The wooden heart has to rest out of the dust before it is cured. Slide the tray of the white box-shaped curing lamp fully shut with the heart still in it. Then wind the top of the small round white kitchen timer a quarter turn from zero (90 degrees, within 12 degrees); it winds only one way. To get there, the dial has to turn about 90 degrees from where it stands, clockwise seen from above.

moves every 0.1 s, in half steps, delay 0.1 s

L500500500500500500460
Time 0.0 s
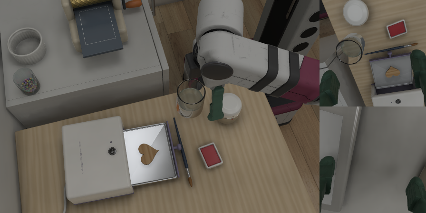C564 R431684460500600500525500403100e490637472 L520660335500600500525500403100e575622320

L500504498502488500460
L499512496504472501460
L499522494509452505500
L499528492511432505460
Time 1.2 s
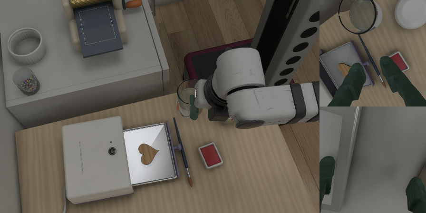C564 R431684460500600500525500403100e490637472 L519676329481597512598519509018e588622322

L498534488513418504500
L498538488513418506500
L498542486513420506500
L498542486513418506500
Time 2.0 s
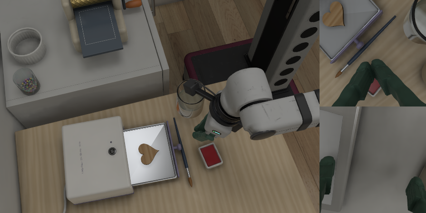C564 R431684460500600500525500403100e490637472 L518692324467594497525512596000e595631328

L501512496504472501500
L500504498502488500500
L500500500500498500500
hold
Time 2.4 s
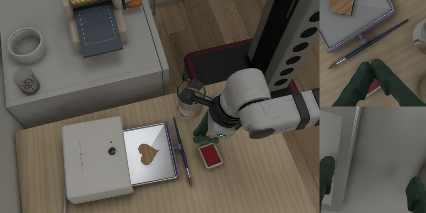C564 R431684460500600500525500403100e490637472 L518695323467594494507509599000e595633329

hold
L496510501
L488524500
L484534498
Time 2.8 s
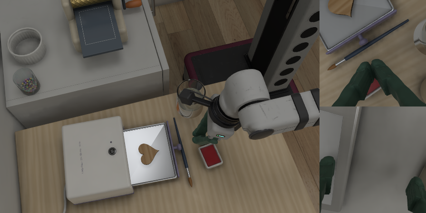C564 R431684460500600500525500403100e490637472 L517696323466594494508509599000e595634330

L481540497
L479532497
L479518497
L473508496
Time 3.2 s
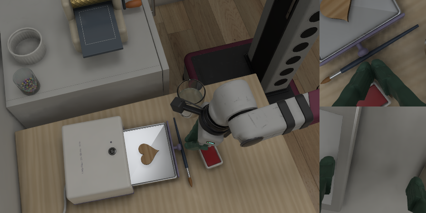C564 R431684460500600500525500403100e490637472 L513704322466594494508509599000e590642334

L465504495
L454500492
L446500491
L444500490
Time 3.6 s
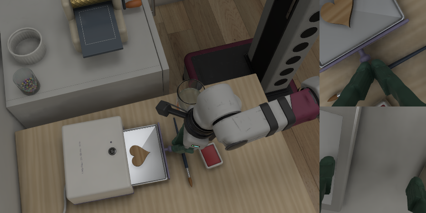C564 R431684460500600500525500403100e490637472 L504704321466594494508509599000e582645335

L442498490
L446498491
L453498493
L461500493
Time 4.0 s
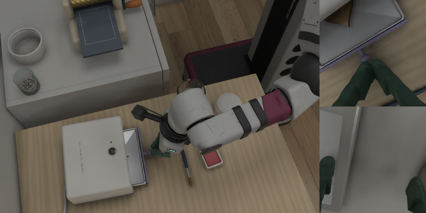C564 R431684460500600500525500403100e490637472 L492705319467594494508509599000e569646336

L469500494
L477498495
L484498498
L490500497
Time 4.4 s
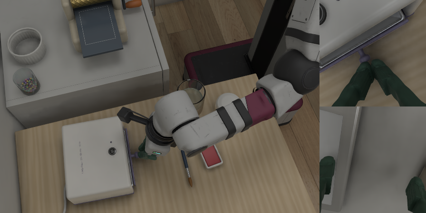C564 R431684460500600500525500403100e490637472 L486704317467594494508509599000e562646337

L492500497
L490500497
L490500497
L490502499
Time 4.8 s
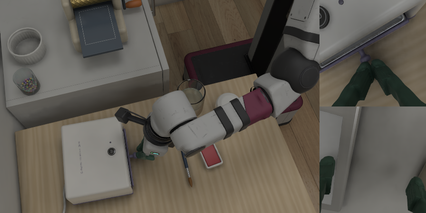C564 R431684460500600500525500403100e490637472 L485704317467594494508509599000e560645338

hold
hold
L510484503502494498500
L531464506503486495500
R500500500 L560452510505482493500
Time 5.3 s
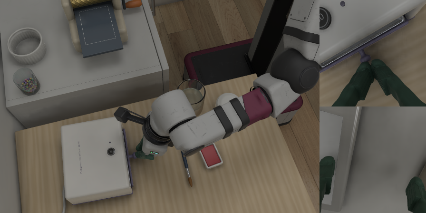C564 R431684460500600500525500403100e490637472 L485703317467594494506509599000e560645337

L579446515507480491540
L587456518507476489540
L589470518508472487540
L594478519508472487540
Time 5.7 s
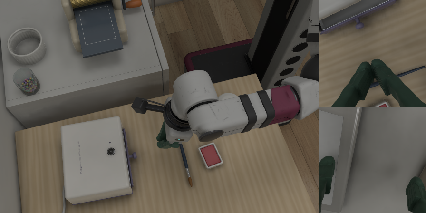C564 R431684460500600500525500403100e490637472 L500692321474596492491505599000e574641331

L598480523508474487540
L598482525508474487540
L595482529510472486540
L582488535510470484540
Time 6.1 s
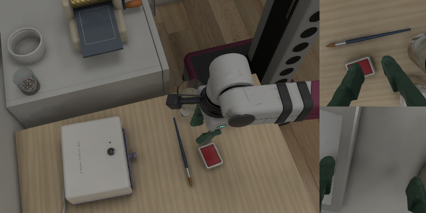C564 R431684460500600500525500403100e490637472 L521687325484598493471502596032e589631326

L566494541508470485540
L552500555508474487532
L540508569509478489500
R500500500 L522512568507482489500
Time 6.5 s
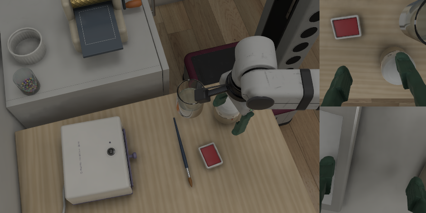C564 R431684460500600500525500403100e490637472 L536686334494600497451500587068e597625325

L506510554505486491500
L498506531503492495500
hold
hold
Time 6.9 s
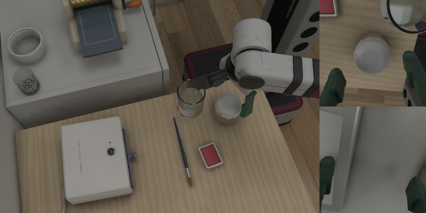C564 R431684460500600500525500403100e490637472 L538688346500600500442500582082e596635330

hold
hold
L500516498
L497532496500500500494
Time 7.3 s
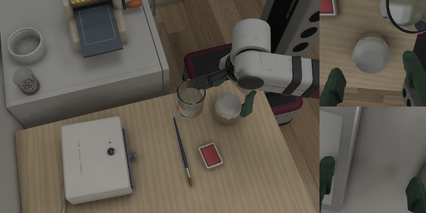C564 R431684460500600500525500403100e490637472 L538688346500600500442500582082e596635330

L500536498
L500534500500500500490
L500526500
L500514500
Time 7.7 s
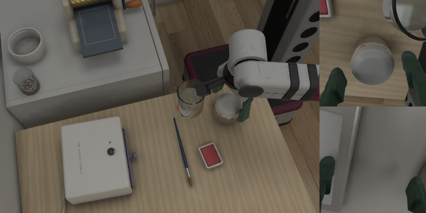C564 R431684460500600500525500403100e490637472 L538696345500600500442500582076e596641335

L500506500
hold
hold
L500500502500500500476
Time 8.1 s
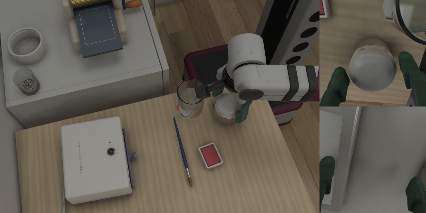C564 R431684460500600500525500403100e490637472 L538698345500600500442500582072e597642336

hold
hold
hold
hold
hold
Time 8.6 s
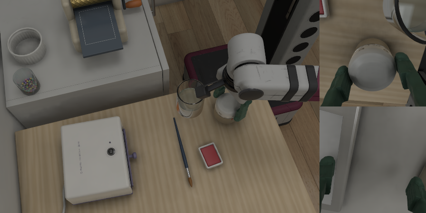C564 R431684460500600500525500403100e490637472 L538698345500600500442500582061e597642336

hold
hold
hold
L500504500
L500508500500502500500
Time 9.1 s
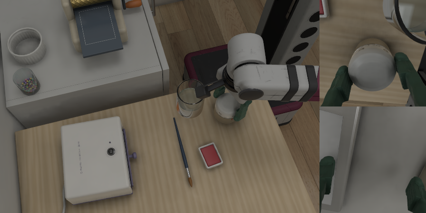C564 R431684460500600500525500403100e490637472 L538698345500600500442500582060e597642336

L500510500500516500500
L500510500500536500500
L500510500500564500500
L500510500500590498500
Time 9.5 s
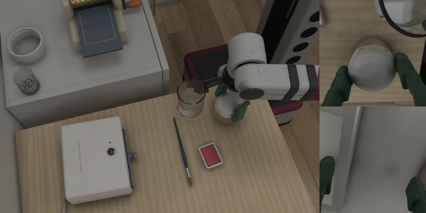C564 R431684460500600500525500403100e490637472 L538698345499600500460500592060e597642336

L500510500500602498500
L500510500500606500500
L500510502500608500500
L500510502500604498500
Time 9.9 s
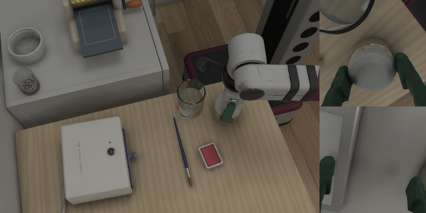C564 R431684460500600500525500403100e490637472 L538698345499600500535501594060e597642336

L500510502502590498500
L500510502502572500500
L502510502502542500500
hold
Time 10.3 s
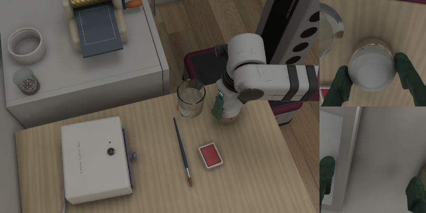C564 R431684460500600500525500403100e490637472 L537698345499600500583501556060e597642336

L502510502
hold
L502508502500500498510
L502504502500500498505
L502500502502500498515
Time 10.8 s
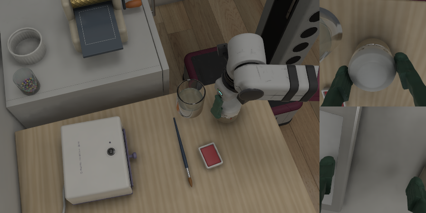C564 R431684460500600500525500403100e490637472 L537698345499600500584501554060e597642336

L502498502
hold
hold
hold
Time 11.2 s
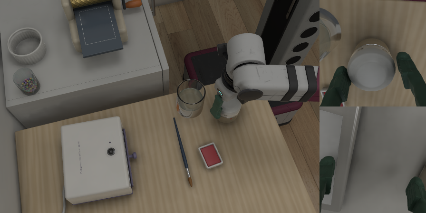C564 R431684460500600500525500403100e490637472 L538698345500600500584500554069e596642336

hold
L500496500500500500524
L500478500
L500454500
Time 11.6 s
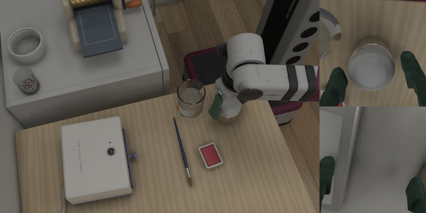C564 R431684460500600500525500403100e490637472 L538697345500600500584499554080e596642336

L500438500
L500432500500500500500
L500436500
L500448502
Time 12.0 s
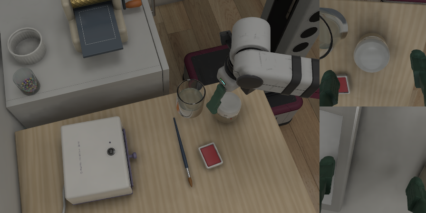C564 R431684460500600500525500403100e490637472 L538685345500600500584500554100e595632328

L502472502
hold
L500500500
hold
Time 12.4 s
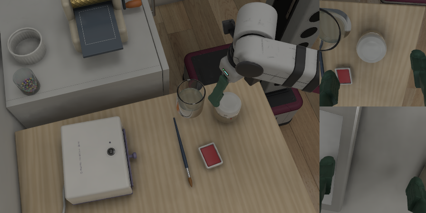C564 R431684460500600500525500403100e490637472 L538678345500600500584500554100e593626325

hold
hold
hold
hold
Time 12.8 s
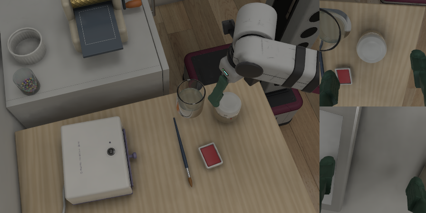C564 R431684460500600500525500403100e490637472 L538678345500600500584500554100e593626325

hold
hold
hold
hold
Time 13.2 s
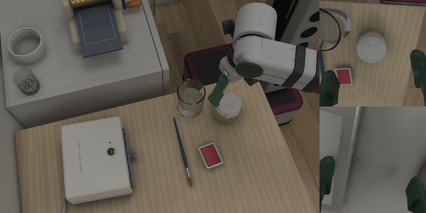C564 R431684460500600500525500403100e490637472 L538678345500600500584500554100e593626325

done
